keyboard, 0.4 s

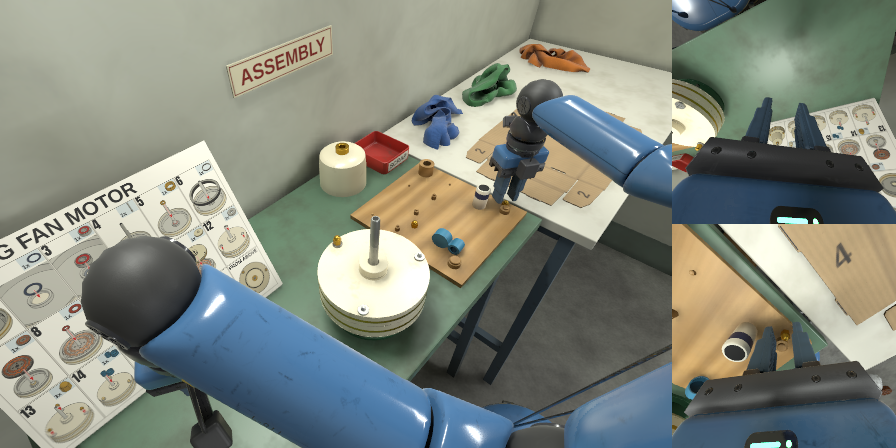R 357 579 660, 0 100 0, 98 0 19, 25. L -150 442 192, -4 99 14, -96 0 -27, 34. Base. Camera 618, -2 71 71, 100 3 0

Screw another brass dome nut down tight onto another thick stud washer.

R> f12 w1 q1
